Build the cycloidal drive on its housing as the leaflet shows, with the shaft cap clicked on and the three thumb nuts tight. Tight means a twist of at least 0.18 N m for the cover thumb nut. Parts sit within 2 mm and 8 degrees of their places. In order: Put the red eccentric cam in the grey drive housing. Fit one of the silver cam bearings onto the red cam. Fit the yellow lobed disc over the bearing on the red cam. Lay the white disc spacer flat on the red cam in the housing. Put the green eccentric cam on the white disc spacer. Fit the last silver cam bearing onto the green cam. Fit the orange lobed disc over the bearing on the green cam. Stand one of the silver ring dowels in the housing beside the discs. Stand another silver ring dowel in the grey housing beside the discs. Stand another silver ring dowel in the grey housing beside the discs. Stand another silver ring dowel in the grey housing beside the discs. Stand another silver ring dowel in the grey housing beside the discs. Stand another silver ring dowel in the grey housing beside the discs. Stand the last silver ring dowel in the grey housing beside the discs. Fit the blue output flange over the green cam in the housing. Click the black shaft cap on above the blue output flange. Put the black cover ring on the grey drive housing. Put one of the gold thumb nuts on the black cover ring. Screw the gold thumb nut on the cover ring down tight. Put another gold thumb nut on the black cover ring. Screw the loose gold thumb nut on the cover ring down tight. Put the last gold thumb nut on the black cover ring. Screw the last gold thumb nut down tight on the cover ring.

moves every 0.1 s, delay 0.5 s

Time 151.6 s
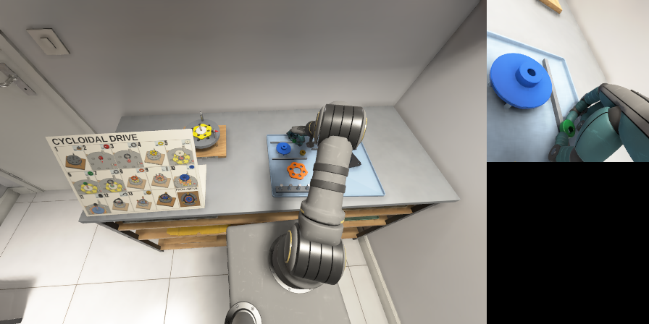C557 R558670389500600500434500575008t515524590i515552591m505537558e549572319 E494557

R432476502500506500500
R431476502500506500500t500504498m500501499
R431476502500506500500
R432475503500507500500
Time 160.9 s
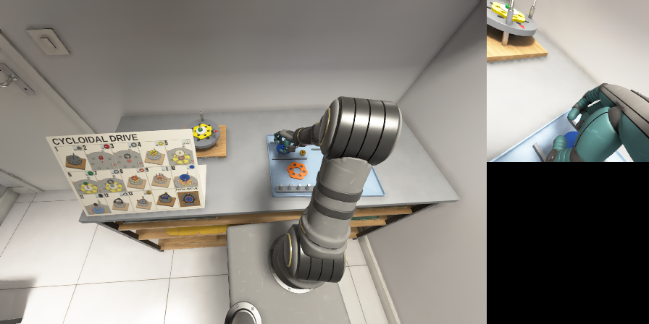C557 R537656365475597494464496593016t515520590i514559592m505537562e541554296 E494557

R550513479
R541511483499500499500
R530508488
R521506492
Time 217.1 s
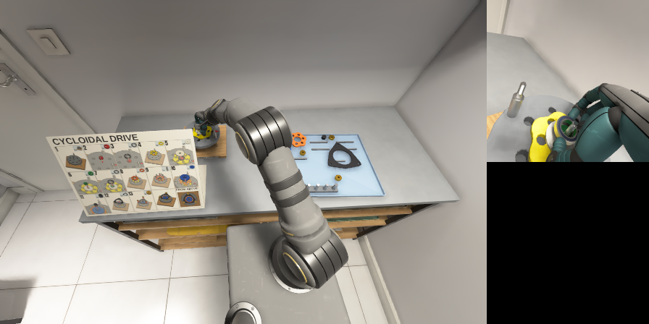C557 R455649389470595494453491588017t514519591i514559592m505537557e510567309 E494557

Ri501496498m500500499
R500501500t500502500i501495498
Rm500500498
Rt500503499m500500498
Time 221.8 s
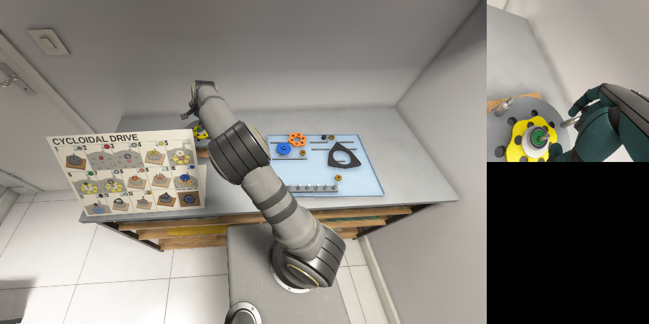C557 R456635389500600500449500586031t514511596i514571599m505537572e499566298 E494557

Ri500501500
R502507500500501500500m500501500
R502516500501502500500
R502525500
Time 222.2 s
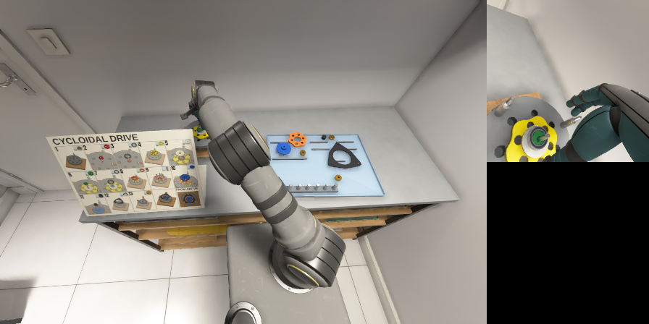C557 R456635389500600500449500586081t514490604i519587605m505585606e499566298 E494557

R502529500501503500500
R503530501
R503530500500502500500
R502523500
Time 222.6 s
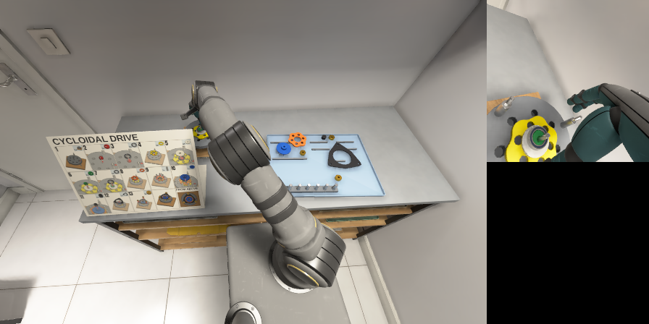C557 R457636389500600500450500587081t513490603i520590604m505589605e499566298 E494557

R501515500
hold
hold
hold
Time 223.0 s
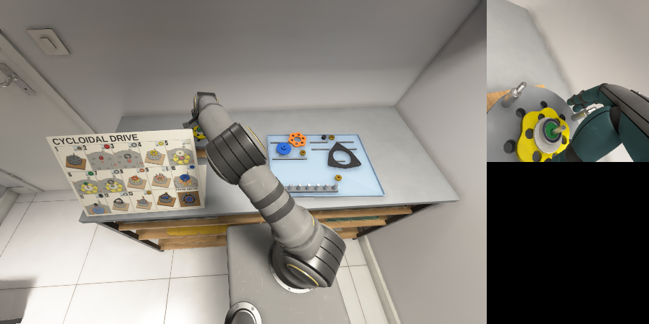C557 R457645389500600501452500588081t513490603i520590604m505589605e498568299 E494557

R501500500
hold
hold
hold
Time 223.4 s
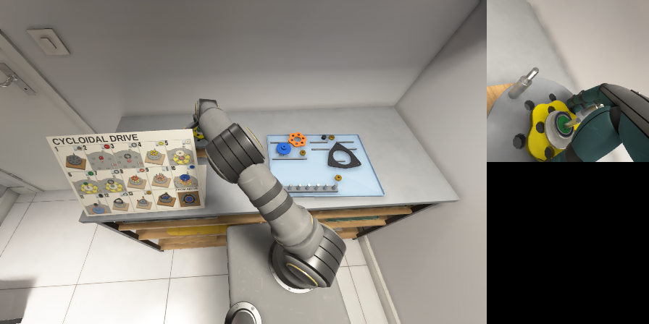C557 R457650389500600500453500588081t513490603i520590604m505589605e497570301 E494557

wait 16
Rm500501500
hold
Rt500509501i500494501m500496500
Rt500510501i500492501m500495500
Rt499509501i500493501m500495500
Rt499508500i500495500m500495500
Rt500502500i500499500m500495500
Rm500495500
Rt500506501i500497501m500498501
Rt500511501i500494501m500497500
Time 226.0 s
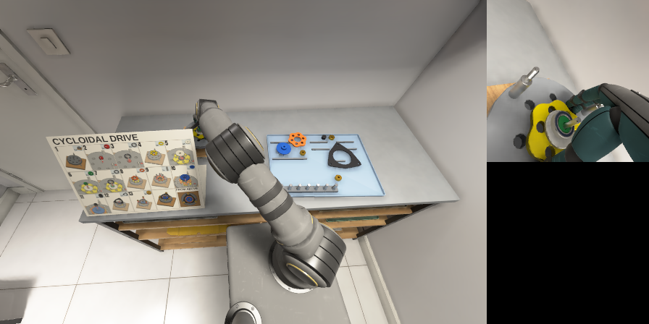C557 R457650389500600501453500588077t513496604i520584605m505587605e497570301 E494557

Rt500512501
R501499500500499500500m500496500
R501500501500498500500
R501500501500497501500
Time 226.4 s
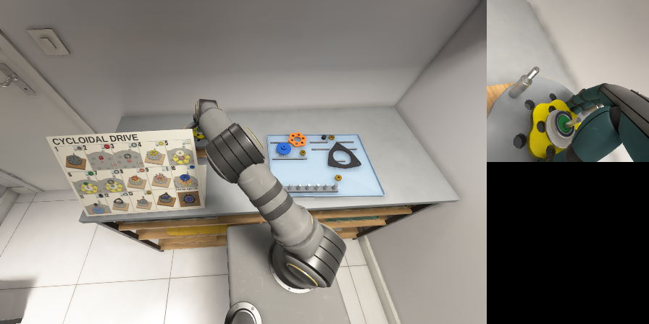C557 R457651389500600500453500588072t513499604i520583605m505583605e497570301 E494557

R501500500500496501500
R501499500500495500500
R501500500500495500500
R501500500500496500500
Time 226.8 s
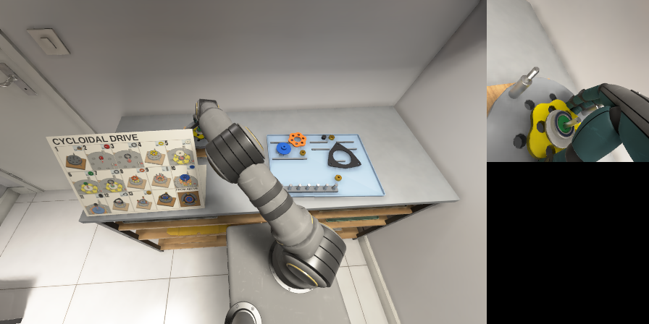C557 R457650389500600500453500588071t513500604i520582605m505583605e497570301 E494557

R501500500500497500500
R501500500500498500500
hold
hold
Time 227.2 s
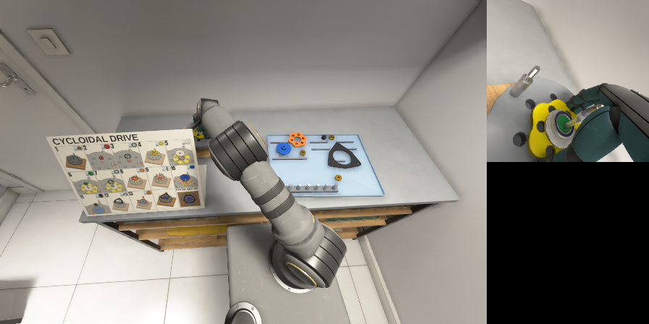C557 R457653389500600500449500586071t513500604i520582605m505583605e498573301 E494557

hold
Rt500507501i500496501m500497501
Rt500502500i500499500m500499500
Rt500499500i500501500m500501500
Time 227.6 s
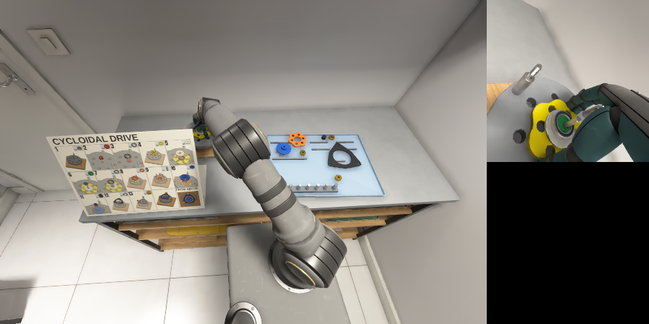C557 R457650389500600500446500584071t513500604i520582605m505584605e500569303 E494557

Rt500498500i500501500m500502500
Rt500498500i500502500m500502500
Rt500498500i500503500m500503500
Rt500492499i500505499m500505500
Rm501506500
Rt500496500m501506500
R500499501i500500501
R500497501m502505499
R500491501m502505499
R500480500
R500466500m501502499
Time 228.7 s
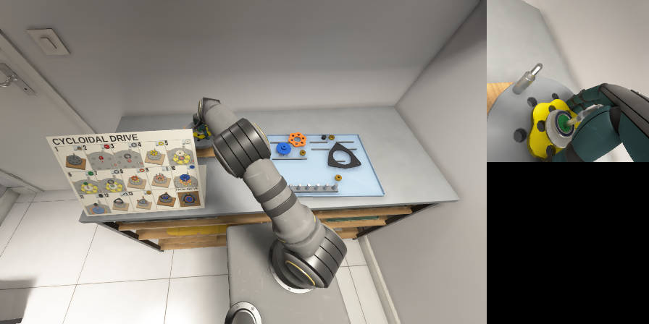C557 R457651389500600500446500584081t513491604i520588604m504587606e500569303 E494557

R506457500500499500500m500497500e505486488
R522458501500496501500m499495500e515481491
R541469501500492500500
R558486502500490500500
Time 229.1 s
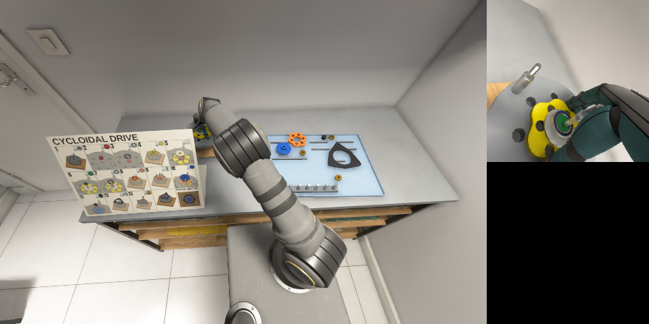C557 R457650389500600500446500584081t513491604i520587605m505590606e500569303 E494557

R567500502500488500500
R570511502499488500500
R570516502499487500500
R570518501499487500500
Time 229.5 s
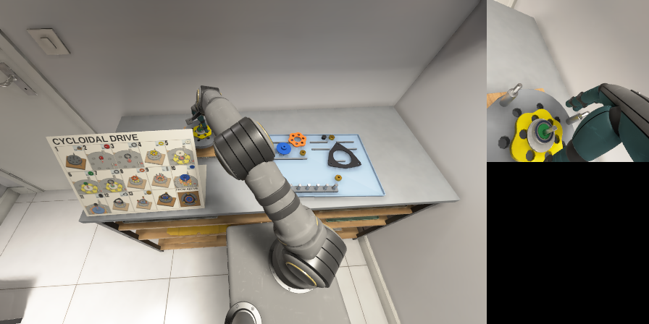C557 R459638389500600501445500583081t513491604i520586605m506590605e502565300 E494557

R570518502500487500500
R570518502500487500500
R570519502500487500500e527509518
R570519502500487500500e525512519
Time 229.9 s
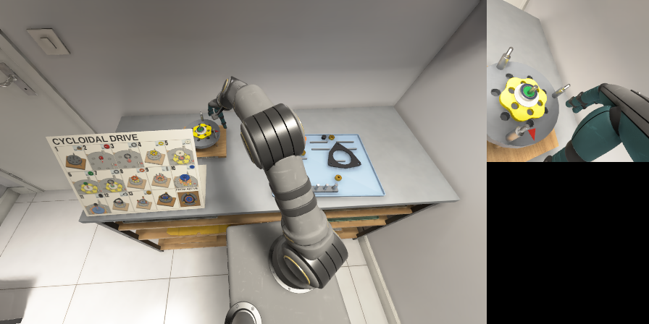C557 R478636390500600501435499576081t513491604i520586605m505588605e514559301 E494557

R570519502500487500500
R570519502500487500500
R570519502500487500500
R569519501500487500500
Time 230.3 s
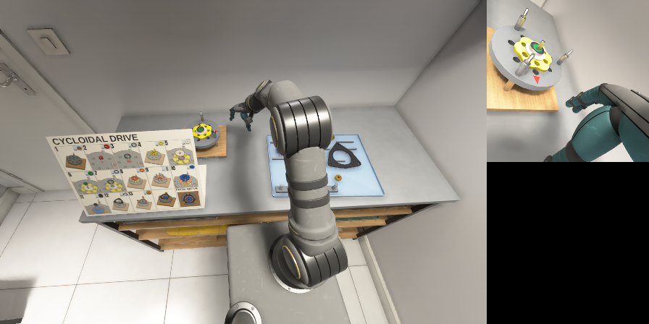C557 R500642390500600500425500566081t513491604i520586605m505588605e525558306 E494557

R568519501500488500500
R565518501500489500500
R559517501499490500500
R550514501500491500500
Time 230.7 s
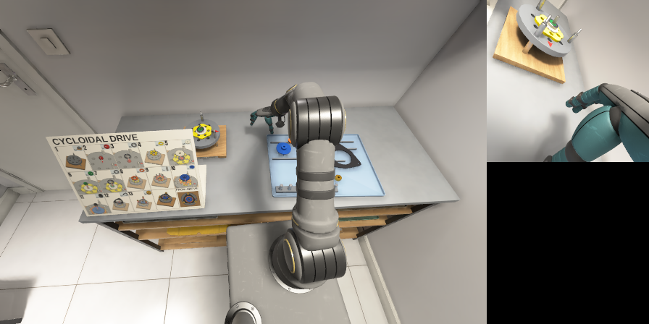C557 R523648391500600501416500554081t513491604i520586605m505588605e534563312 E494557

R540511501500492500500
R530508501
R520505500500497500500
R511503500
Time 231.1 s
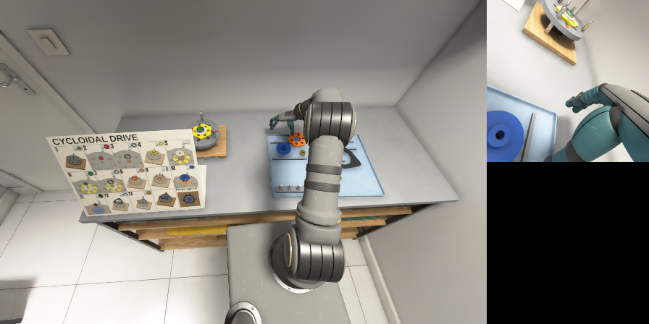C557 R544654391500600501409499542081t513491604i520586605m505588605e544571319 E494557

hold
hold
hold
R501504499502500501500t500499500i500502499m500501500
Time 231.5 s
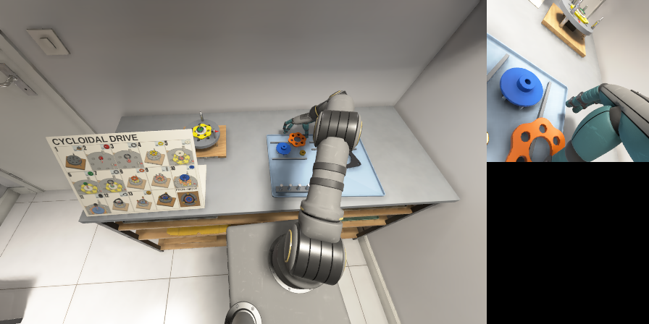C557 R559658391499600500406499533081t513491604i520586605m505588605e552580322 E494557

R501509498504500502500
R501515498505500503500
R501518498505500503500e503506502
R500518500
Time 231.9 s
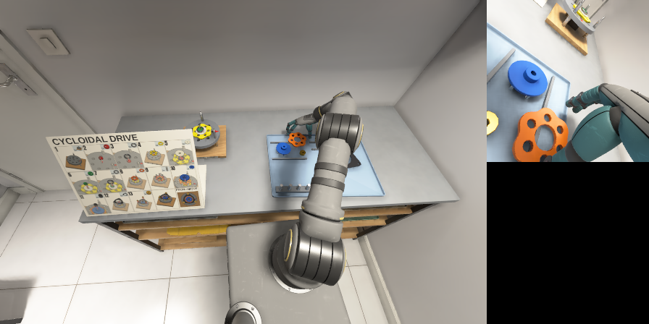C557 R562659391499600500405499532081t513491604i520586605m505588605e554582323 E494557

R500516500
R499511501
R499508500
hold
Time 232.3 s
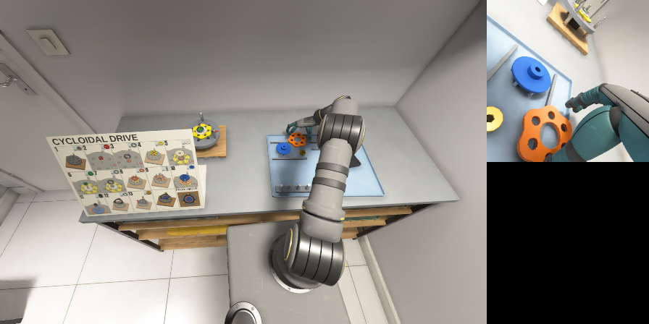C557 R562662391497600504405496532081t512490603i519585606m505589605e555582322 E494557

R500502500
hold
hold
hold
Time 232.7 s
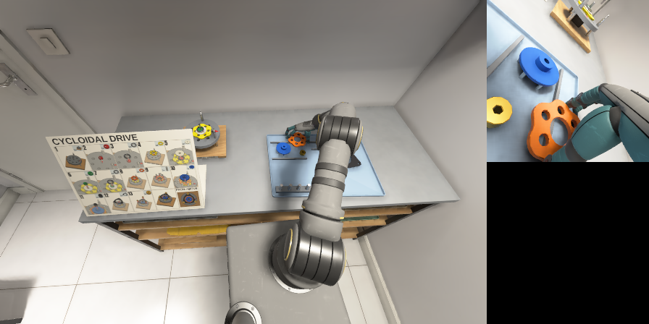C557 R562667391496600506405494532081t512490603i519585606m505589605e555584323 E494557

Rt500503501i501501500m500498501
Rt500506501i501498499m500494500
hold
Rt500505501i500498500
Rt500506500i500496500m500495500
Ri500495500m500494500
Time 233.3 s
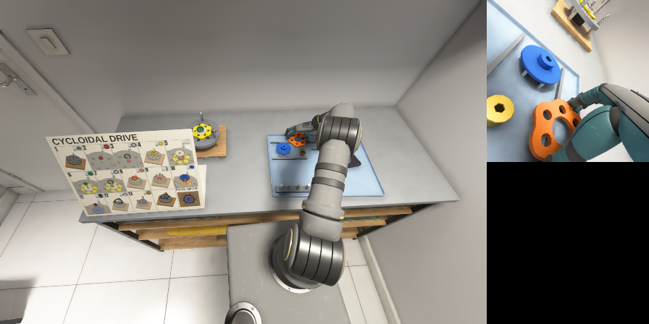C557 R562668391496600506405494532081t513490603i519585606m505589605e555585324 E494557

Rt500503500
Rt500504501i500501500m500499500
Rt500509502i500500501m500498500
Rt500512502i500498501m500497500
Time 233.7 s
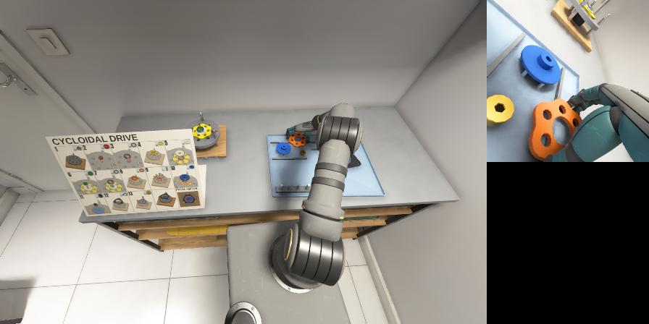C557 R562668391496600506405494532076t513495604i520582605m505583605e555585324 E494557

Ri499496501
Ri499495500m500494500
Rt501511501
R500499500
